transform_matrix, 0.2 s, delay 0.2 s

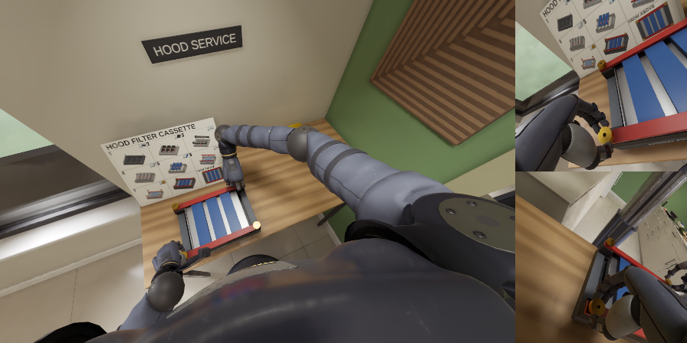R 476 -56 86, 0 -1 -100, -100 5 0, 22, tips 15 28 124, 24 64 126, 6 65 126, -10 40 66, -22 39 60. L 258 205 88, 0 0 -100, -92 -39 0, 21, tips 15 -28 124, 24 -65 125, 6 -62 125, -10 -40 66, -21 -39 59. Base. Head -18 58. Camera 114 -21 746, 50 -16 -85, -31 -95 0
right matrix: -0.053 -0.999 0.004 0.476 -0.999 0.053 -0.007 -0.056 0.007 -0.004 -1.000 0.086; gripper: 0.022; thumb: 0.015 0.028 0.124; index: 0.024 0.064 0.126; middle: 0.006 0.065 0.126; ring: -0.010 0.040 0.066; little: -0.022 0.039 0.060
left matrix: 0.387 -0.922 0.003 0.258 -0.922 -0.387 0.004 0.205 -0.003 -0.004 -1.000 0.088; gripper: 0.021; thumb: 0.015 -0.028 0.124; index: 0.024 -0.065 0.125; middle: 0.006 -0.062 0.125; ring: -0.010 -0.040 0.066; little: -0.021 -0.039 0.059
base: 0.000 0.000 0.000
head: -0.315 1.013

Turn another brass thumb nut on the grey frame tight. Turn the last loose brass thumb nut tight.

right matrix: -0.811 -0.585 0.005 0.477 -0.585 0.811 -0.002 -0.056 -0.003 -0.005 -1.000 0.086; gripper: 0.005; thumb: 0.016 0.038 0.122; index: 0.023 0.060 0.124; middle: 0.006 0.060 0.124; ring: -0.010 0.040 0.061; little: -0.021 0.039 0.056
left matrix: -0.483 -0.876 -0.007 0.258 -0.876 0.483 -0.001 0.203 0.004 0.006 -1.000 0.087; gripper: 0.005; thumb: 0.016 -0.037 0.122; index: 0.023 -0.058 0.124; middle: 0.006 -0.059 0.124; ring: -0.009 -0.040 0.061; little: -0.020 -0.039 0.055
head: -0.318 1.011
